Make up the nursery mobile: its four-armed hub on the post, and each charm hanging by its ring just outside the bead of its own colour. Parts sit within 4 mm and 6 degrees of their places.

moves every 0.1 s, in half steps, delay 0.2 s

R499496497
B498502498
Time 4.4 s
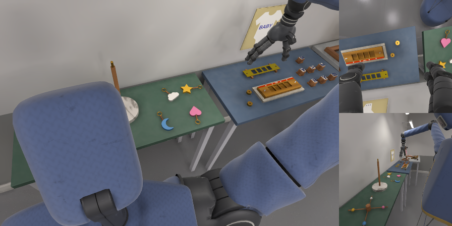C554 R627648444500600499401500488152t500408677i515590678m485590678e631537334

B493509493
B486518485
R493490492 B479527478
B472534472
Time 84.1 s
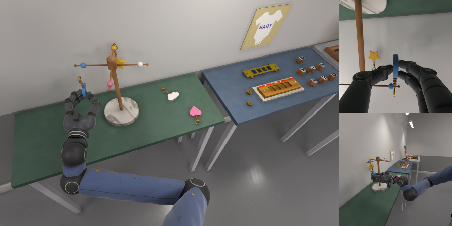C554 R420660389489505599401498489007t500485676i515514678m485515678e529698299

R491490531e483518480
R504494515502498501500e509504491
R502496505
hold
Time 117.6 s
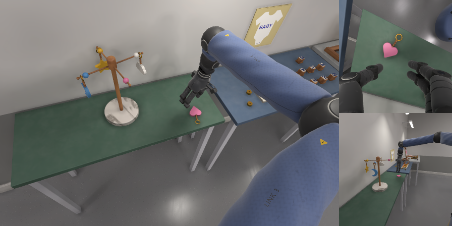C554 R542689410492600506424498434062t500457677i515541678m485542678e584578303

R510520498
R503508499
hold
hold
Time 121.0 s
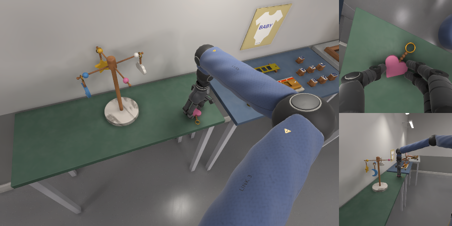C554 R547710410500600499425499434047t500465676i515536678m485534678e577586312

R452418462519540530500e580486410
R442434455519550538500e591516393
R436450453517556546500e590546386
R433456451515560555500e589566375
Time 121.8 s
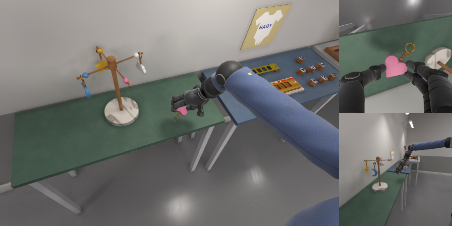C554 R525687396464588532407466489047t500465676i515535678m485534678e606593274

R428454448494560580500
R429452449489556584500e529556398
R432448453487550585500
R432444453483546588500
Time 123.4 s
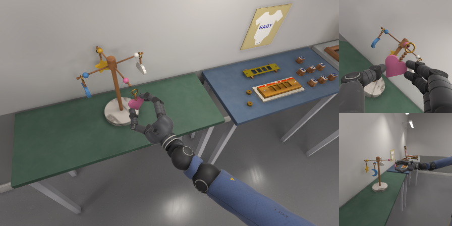C554 R480652370440502580566445551047t500465676i515535678m485533678e616629236

R493494505
R488492510502500501500
R482490518
R478492522502500501500
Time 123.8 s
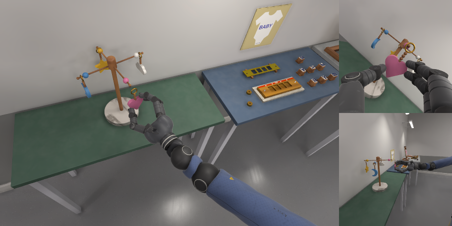C554 R479652371440502580566445551047t500465676i515535678m485533678e616629237

R477494524
R478498522
R479498519
R487498513e496498518
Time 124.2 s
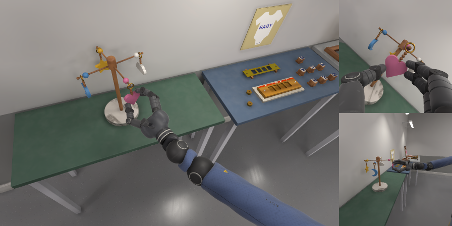C554 R475651376440501580566444550047t500465676i515535678m485533678e614632243

R493502505
R496508500
R496510498
R498508499
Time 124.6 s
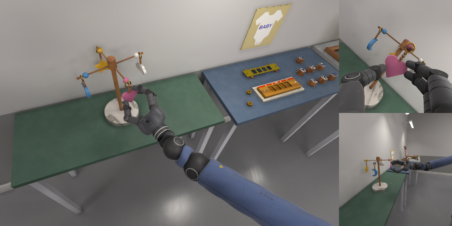C554 R473652379440501580566445550047t500465676i515535678m485533678e613632248

hold
R498498499500498500500
R502498501500496500500
R506498505500492500500
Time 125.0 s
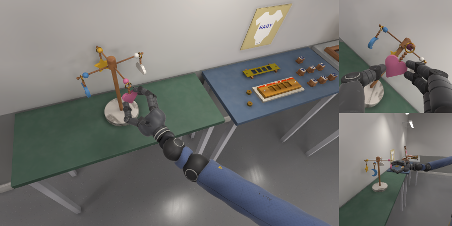C554 R473654379440501580566445550047t500465676i515535678m485533678e612634248

R512496513500486500500
R516496517500480500500
R520496523500474500500
R522498527500470500500
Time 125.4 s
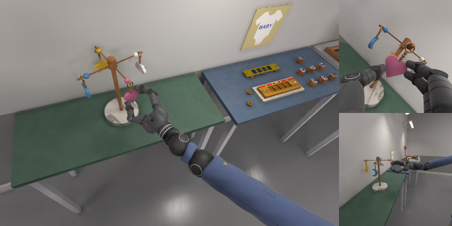C554 R475654381434500575562445555047t500465676i515535678m485533678e613632247

R524498532500468500500
R522498536500466500500
R520496537499466497500e490482542
R518496536499470497500e486488547
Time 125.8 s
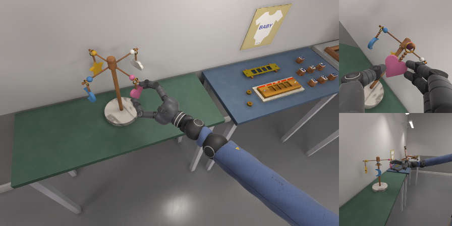C554 R480654387419500558549445568047t500465676i515535678m485533678e613628249

R513496529500474500500e485494544
R509496522500478500500
R504494518500484500500
R501496512500490500500
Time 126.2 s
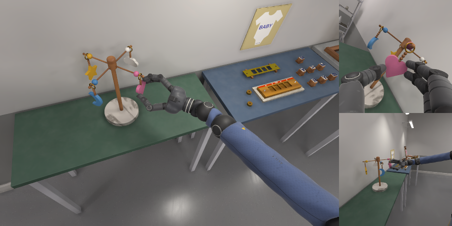C554 R484654394408500539532445577047t500465676i515535678m485533678e611626258

R499498506
R496496503501498498500
hold
R498498499500500500500
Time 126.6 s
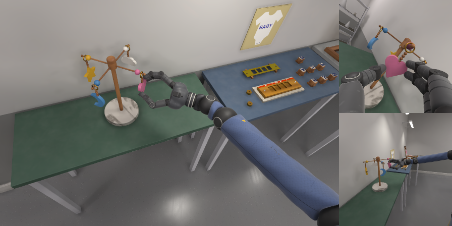C554 R485654396405500532527445579047t500465676i515535678m485533678e609625263

hold
hold
R496496498
hold
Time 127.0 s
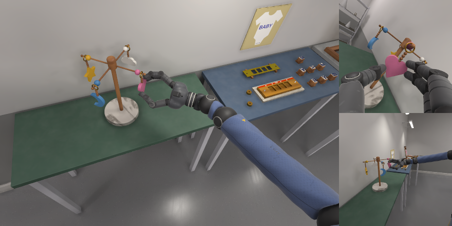C554 R485654396405500532527445579047t500465676i515535678m485533678e609625264

hold
R499498497500502500500
R500498496
R500498496500502500500
R499500497500502500500
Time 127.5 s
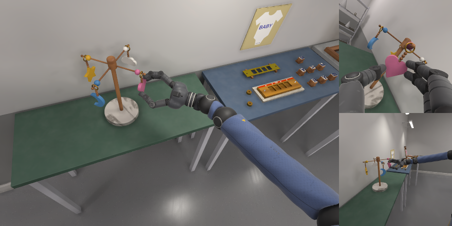C554 R485654396405500533527445579047t500465676i515535678m485533678e609625263

hold
hold
hold
hold
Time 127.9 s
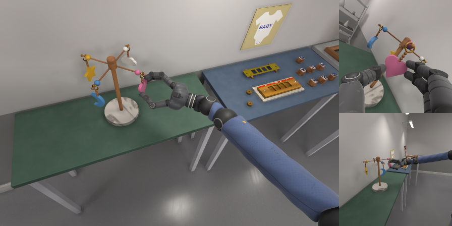C554 R485654396406500534528445579047t500465676i515535678m485533678e609626263

R497492496
R499490497
R499496497
R499504497
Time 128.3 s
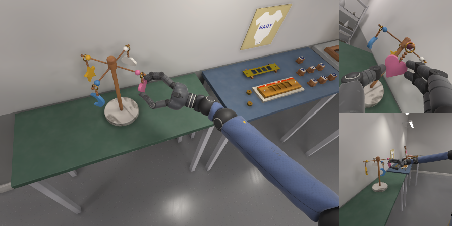C554 R485654396406500534528445579047t500465676i515535678m485533678e609625262

hold
R495500497500502500500
R495498493500506500500
R494496486500508500500
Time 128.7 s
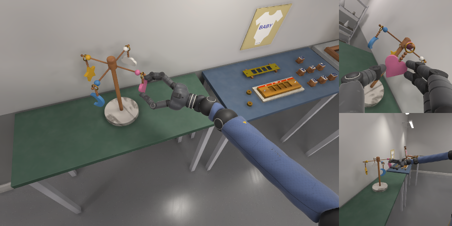C554 R486654396406500534528445579047t500465676i515535678m485533678e609626262

R492496480500514500500
R487498476501520498500
R484498470501524498500
R479498465500530500500e516502454
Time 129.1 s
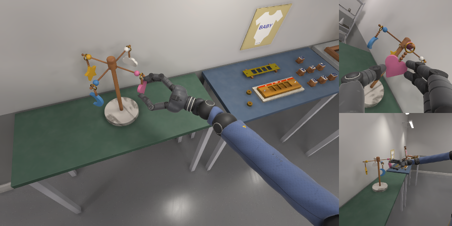C554 R485654394408500540533445577047t500465676i515535678m485533678e611626258

R475498461502534501500
R470496461502534501500
R470498465500532500500
R471498468500532500500
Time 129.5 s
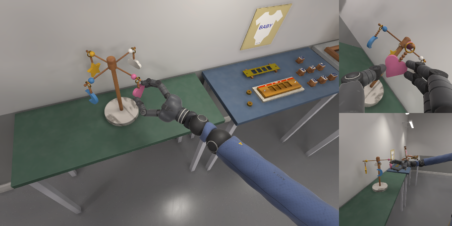C554 R481654387419500559549445567047t500465676i515535678m485533678e613627249

R473498473500528500500
R475498479500522500500i500490498m500492498
R481498484500516500500
R486500488500510500500
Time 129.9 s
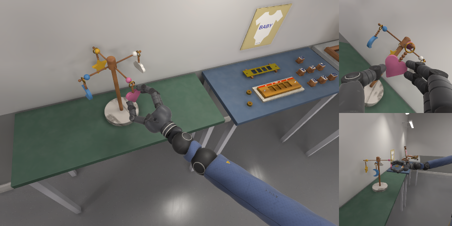C554 R476654381435500576563445554047t500465676i515535678m485533678e613632246

R492498494502506501500
R495498497
hold
hold
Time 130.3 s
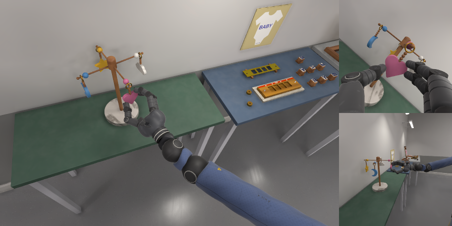C554 R473654379442500582568445548047t500465676i515535678m485533678e612636247

hold
R496496498
R495496497
R493496496
R493496496
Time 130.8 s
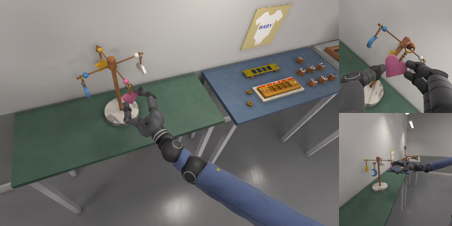C554 R473654379442500582568445548047t500465676i515535678m485533678e612636247

R495496497498502499500
hold
hold
hold
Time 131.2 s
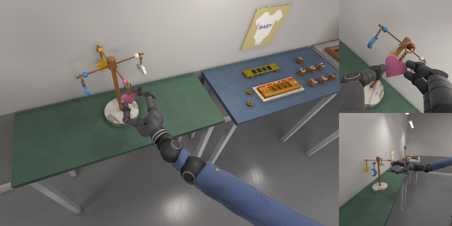C554 R472654378443500582568445548047t500465676i515535678m485533678e612636248

R498496499
hold
hold
hold
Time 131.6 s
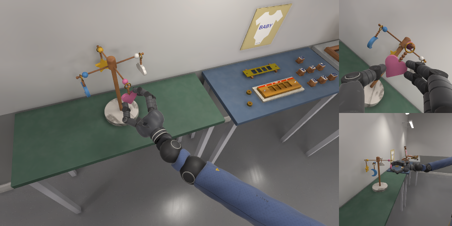C554 R472654378443501582568445548047t500465676i515535678m485533678e612636248

hold
Rt500505499i500495499m500496499
Rt500501500i500499500m500499500
Rt500499500i500502500m500502500
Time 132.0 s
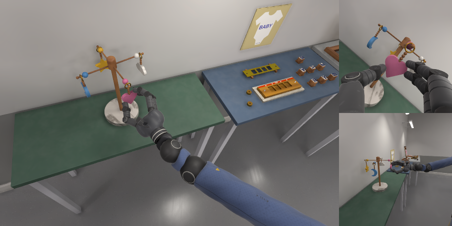C554 R472654378443501582568445548047t500465676i515535678m485533678e612636248

Rt500498500i500503500m500503500
Rt500497500i500504500m500504500
Rt500493500i500507500m500508500
Ri500505500
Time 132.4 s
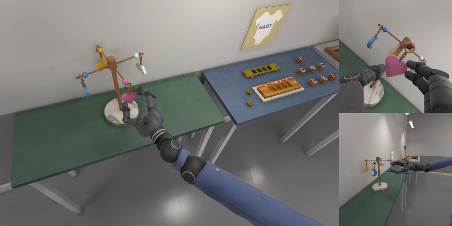C554 R472654378443501582568445548052t500462677i515538678m485536678e612636248

hold
hold
hold
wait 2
R501498494
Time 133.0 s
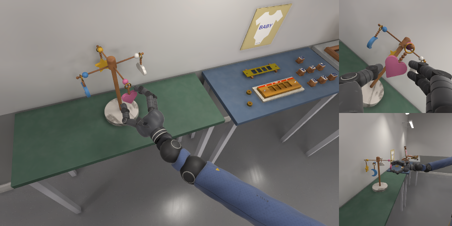C554 R472654378443501582568445548064t500456676i515543678m485543678e612636248

R504498487e507488486
R513498475
R524496461
R536496446
R545498433
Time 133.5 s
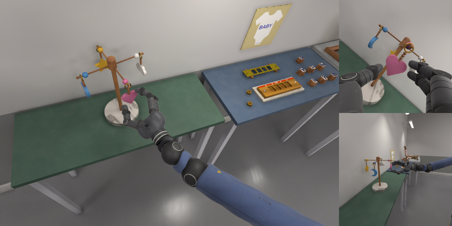C554 R474654376443501582568445548064t500456676i515543678m485543678e613634245

R540498437
R527496455
R513498478
R504498491
